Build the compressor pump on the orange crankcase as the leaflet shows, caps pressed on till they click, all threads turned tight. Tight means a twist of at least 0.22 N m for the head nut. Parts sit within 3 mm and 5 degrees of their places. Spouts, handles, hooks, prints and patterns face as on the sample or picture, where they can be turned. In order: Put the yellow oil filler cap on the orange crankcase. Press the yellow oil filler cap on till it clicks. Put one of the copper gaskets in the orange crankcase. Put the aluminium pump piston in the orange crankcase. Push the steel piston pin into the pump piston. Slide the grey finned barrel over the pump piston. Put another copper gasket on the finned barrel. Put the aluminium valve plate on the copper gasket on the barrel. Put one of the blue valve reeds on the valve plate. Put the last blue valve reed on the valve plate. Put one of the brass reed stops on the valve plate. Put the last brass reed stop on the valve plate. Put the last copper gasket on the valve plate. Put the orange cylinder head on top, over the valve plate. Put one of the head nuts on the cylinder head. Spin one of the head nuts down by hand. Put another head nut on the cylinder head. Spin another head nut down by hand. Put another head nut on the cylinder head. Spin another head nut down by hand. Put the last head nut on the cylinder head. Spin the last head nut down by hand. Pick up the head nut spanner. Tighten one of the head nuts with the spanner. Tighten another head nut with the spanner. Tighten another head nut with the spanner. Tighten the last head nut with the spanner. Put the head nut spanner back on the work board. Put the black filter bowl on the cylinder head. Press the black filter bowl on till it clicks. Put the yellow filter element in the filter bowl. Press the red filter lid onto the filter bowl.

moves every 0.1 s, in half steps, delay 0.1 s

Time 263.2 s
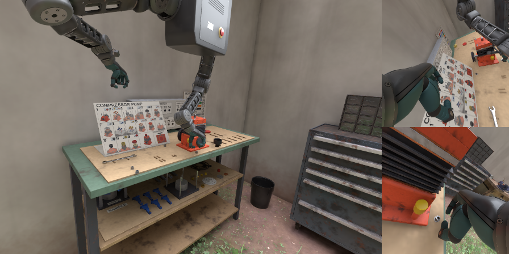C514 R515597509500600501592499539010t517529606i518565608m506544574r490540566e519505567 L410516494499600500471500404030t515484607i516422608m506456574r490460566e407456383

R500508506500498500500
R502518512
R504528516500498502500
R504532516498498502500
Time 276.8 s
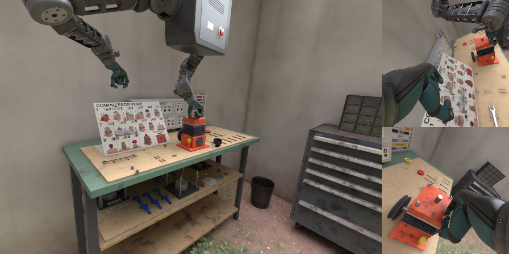C514 R510558526501600500565499576006t518531606i518562608m507543574r490541566e489482588 L410516494499600500471499404030t515484607i516422608m506456574r490460566e407456383

R502500500500466502500t499500500
R502500500500494502500
hold
hold
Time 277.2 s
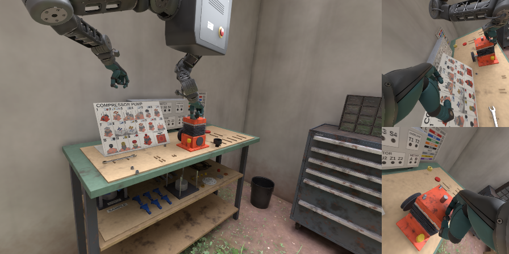C514 R510558526499600500553500585006t517531607i518562608m507543574r490541566e486482585 L410516494499600500471500404030t515484607i516422608m506456574r490460566e407456383

hold
Rt500504500i500496500
Rt500502499i500498499
Rt501504498i501496498m500500498r500500498
Rt501506497i501496497m500500497r500500497
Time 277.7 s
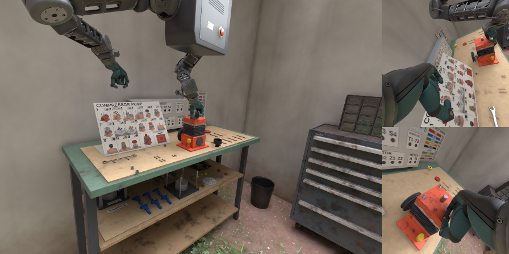C514 R510558526499600500553500585004t517533606i518560608m507543574r490541566e486482585 L410516494499600500471499404030t515484607i516422608m506456574r490460566e407456383

Rm500500497
Rt501507497i501495498m500500497r500500497
R500498502500504500500m500500497r500500497
R500500502500538500500m500500497
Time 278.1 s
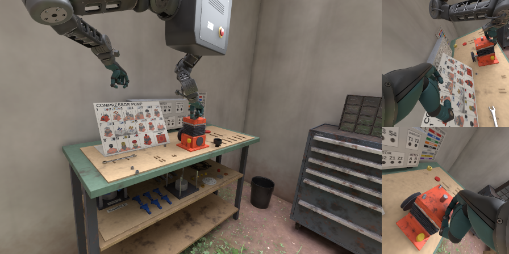C514 R510558526499600500553500584004t517533606i518560607m507543570r490541562e486482585 L410516494499600500471499404030t515484607i516422608m506456574r490460566e407456383

R500500502500582500500m500500497r500500497
R500500502498610500500m500500497
R500500502498618500500
R500500502500620500500m500500497r500501498
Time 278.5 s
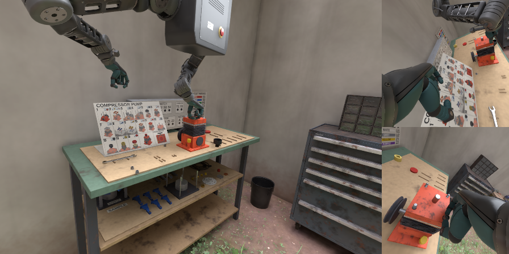C514 R510558526499600500594501533003t516533606i519559607m507543566r490541559e501481596 L410516494499600500471500404030t515484607i516422608m506456574r490460566e407455383

R500500502500620500500
R500500502498620500500
R500500502498620500500m500501499r500501499
R500500502498620500500
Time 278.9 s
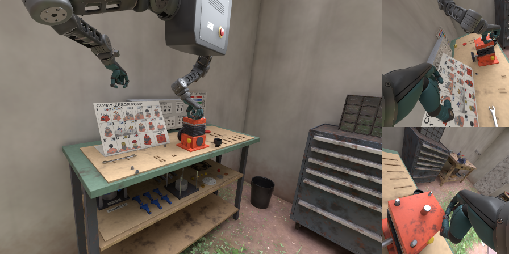C514 R509558526499600500592501461003t516533606i519560608m507544564r490542557e518478605 L410516494499600500471500404030t515484607i516422608m506456574r490460566e407455383

R500500502498620500500
R502500502498620500500
R502500502498620500500
R502500502498612500500
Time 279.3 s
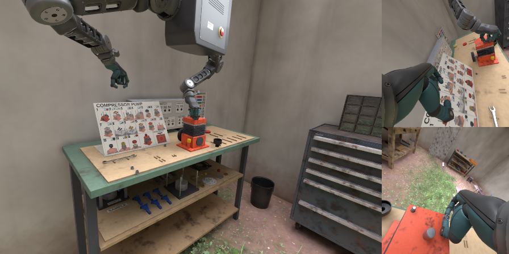C514 R509558527499600500533501406004t517533606i519560608m507544563r490542556e543469610 L410516494499600500471500404030t515484607i516422608m506456574r490460566e407455383

R502500502498600500500
R502498500498588500500
R502498500500576500500
R502498500500568500500
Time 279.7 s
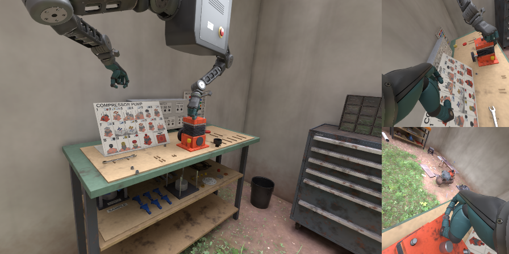C514 R509558527500600500467500406003t517534606i519560608m507544563r490542556e560460609 L410516494499600500471500404030t515484607i516422608m506456574r490460566e407456383

R502498498498564502500
R502498498498562502500
R502500498500562500500
R502500498500562500500
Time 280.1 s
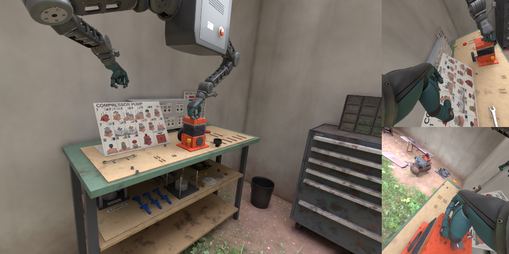C514 R510558527500600500430500429003t517534606i519560608m507544563r490542556e571458604 L410516494499600500471500404030t515484607i516422608m506456574r490460566e407456383

R502500498500564500500e547508459
R502500498500574500500
R500500498500594500500
R500500498500612500500
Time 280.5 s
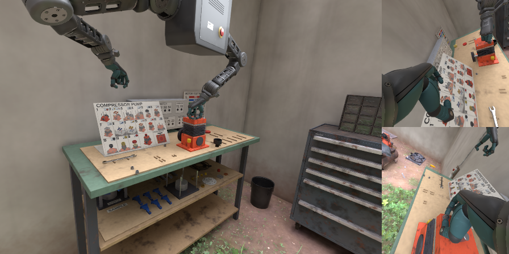C514 R510558528500600500405500470003t517534606i519560608m507544563r490542556e580460596 L410516494499600500471500404030t515484607i516422608m506456574r490460566e407456383

R500500498500620500500
R500500498500620502500e558544359
R502500498500620500500e534550363
R500500498500608500500e513550380
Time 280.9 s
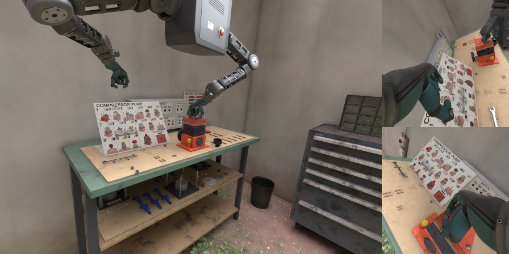C514 R511558527499600500419500558003t517534606i519560608m507544563r490542556e595470566 L410516494499600500471499404030t515484607i516422608m506456574r490460566e407455383

R500500500500582500500
R500498500500550500500
hold
R498500500500506500500
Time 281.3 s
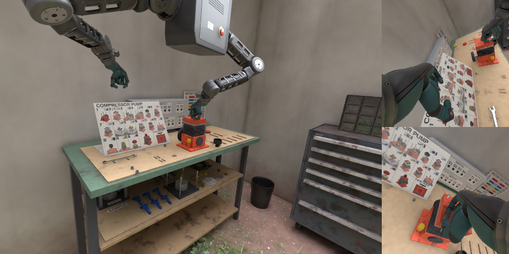C514 R511558527499600500448500585003t517534606i519560608m507544563r490542556e595474553 L410517494499600500471499404030t515484607i516422608m506456574r490460566e407456383

Rt502506498i501494497m500501499r500501499
hold
Rt501503499i500496498
Rt500501500i500499500m500499501r500499501
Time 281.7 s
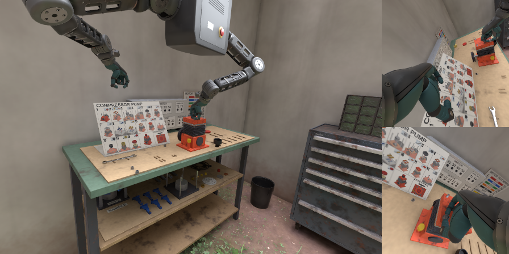C514 R511558527499600500448500586004t517534606i519560608m507545562r490543555e595475552 L410517494499600500471500404030t515484607i516422608m506456574r490460566e407456383

R498500500500480500500t500498500i500502500
R498500500502438500500
R498500502502404500500
R500500502502390500500m500500501r500500501e466458647
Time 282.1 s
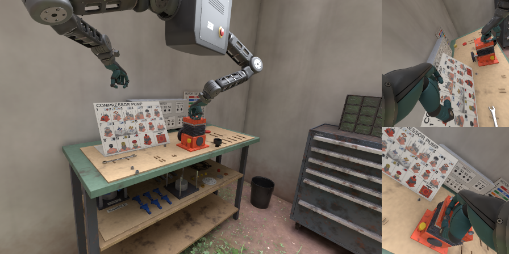C514 R510558527499600501427499569006t517532606i518562608m507544563r490542556e595473558 L410516494499600500471499404030t515484607i516422608m506456574r490460566e407456383

R498498500500386500500m500499505r500499505
R500500500500386500500m500500506r500499505
R500500500498390502500m500500506r500499505
R500500500498398502500
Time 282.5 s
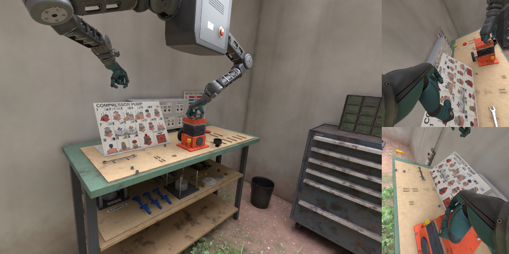C514 R510558527500600501400500497006t517532606i518562608m507544569r490541561e587465585 L410517494499600500471500404030t515484607i516422608m506456574r490460566e407455383

R498498500500406500500i499500500m500500503r500499502
R498498498500418500500m500500503r500499502
R498498498498430500500r500500502
R500500498498438500500r500500502
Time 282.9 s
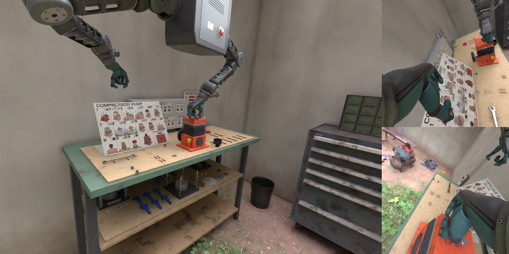C514 R510558527499600501421500439006t517532606i518562608m507544573r490540564e576459600 L410516494499600500471499404030t515484607i516422608m506456574r490460566e407456383

R500500500500440500500m499500501
R500500500500438500500
R500500498500436500500
R500500498500436500500
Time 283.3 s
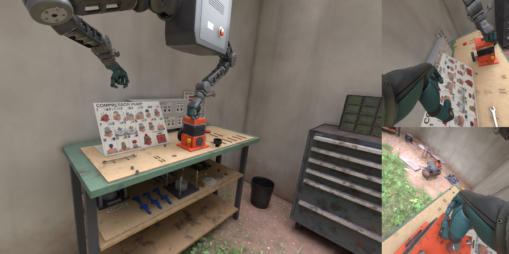C514 R510558527499600501453500412006t517532606i518562608m506544574r490540566e565459607 L410517494499600500471499404030t515484607i516422608m506456574r490460566e407456383

R500500498500426500500
R500500498500410500500
R500500498500394500500
R500500498500388500500
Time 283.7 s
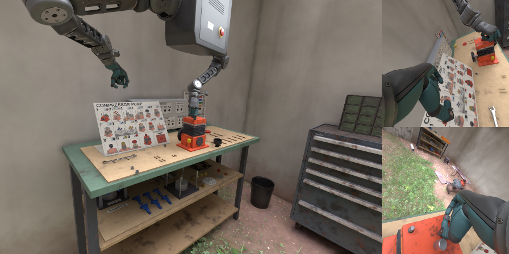C514 R509558527498600500508500400006t517532606i518562608m506544574r490540566e552462611 L410517494499600500471499404030t515484607i516422608m506456574r490460566e407456383

R500500498500386498500
R500500498502386500500e376548483
R500500498502386500500
R500500500502386500500
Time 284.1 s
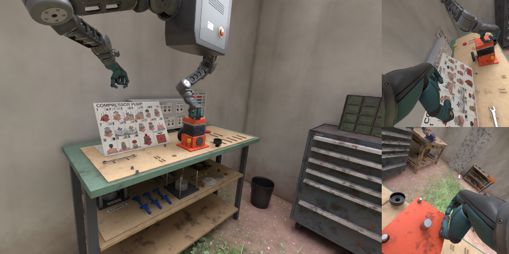C514 R510558526498600500577501436006t517532606i518562608m506544574r490540566e531471610 L410517494499600500471499404030t515484607i516422608m506456574r490460566e407456383

R500500500502386500500
R500500500502386500500
R500500498502386500500
R500500496502386500500
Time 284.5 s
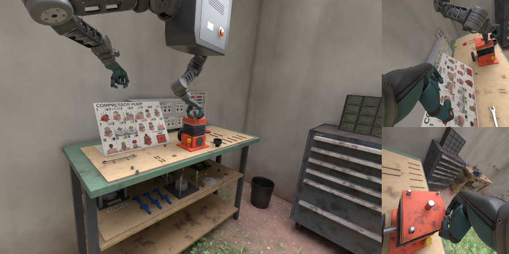C514 R510558527499600499600501510006t518531607i518562608m506544574r490540566e507478602 L410516494499600500471499404030t515484607i516422608m506456574r490460566e407456383

R500500498502386502500
R500500498502388502500
R500500500502412500500
R500500498500454500500
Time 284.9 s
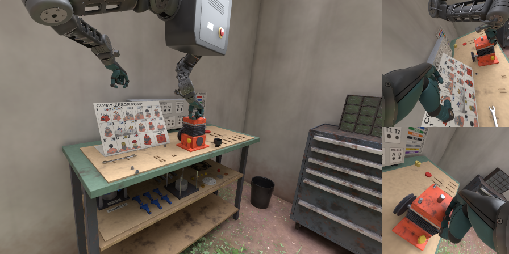C514 R510558526499600500558500581006t518531607i518562608m506544574r490540566e484480585 L410516494499600500471499404030t515484607i516422608m506456574r490460566e407456383

hold
R502500500500500500500
hold
Rt500502499i500499499
Rt500504498i500497498m500500499r500500499
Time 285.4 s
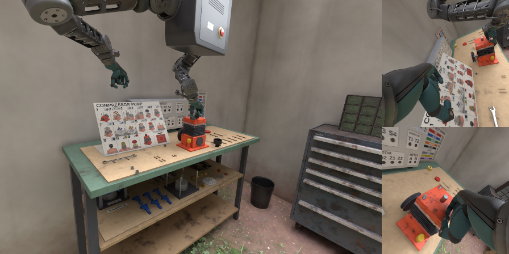C514 R510558526499600500553500585006t518531607i518562608m506544574r490540566e483480584 L410516494499600500471500404030t515484607i516422608m506456574r490460566e407456383

Rt500507498i501495498m500500497r500500497
Rt501507497i501495498
Rm500500497r500500497
Ri501496499m500500497r500500497
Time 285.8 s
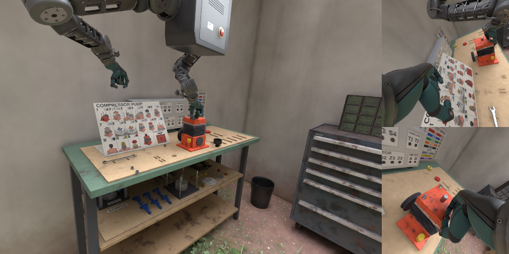C514 R510558526499600500553500584003t518533606i519559606m506544571r490540563e483480584 L410516494499600500471499404030t515484607i516422608m506456574r490460566e407456383

Rt500506497m500500497
Rm500500497r500500497
R500500502500526500500m500500497
R502500500500570500500m500500497r500501497
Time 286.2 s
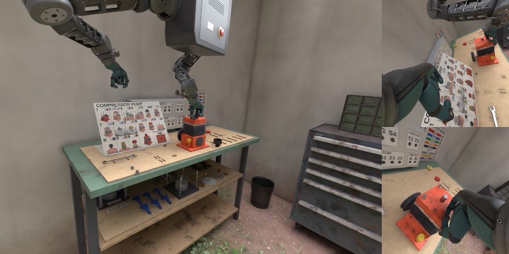C514 R510558526499600500554500584003t518533606i519559607m506544567r490540559e483480584 L410516494499600500471499404030t515484607i516422608m506456574r490460566e407456383

R502500500500604500500i500496498m500500497
R502500500498618500500
R502500500498620500500m500501498r500501499
R500500500498620500500
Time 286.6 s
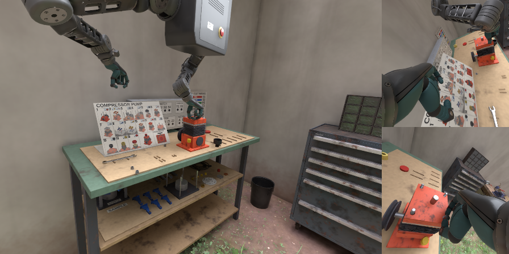C514 R509558526499600500596501528003t518533606i518559607m506544564r490541557e496480595 L410516494499600500471500404030t515484607i516422608m506456574r490460566e407456383

R500500500500620500500
R500500500500620500500r500501499
R500500500498620500500
R500500500498620500500
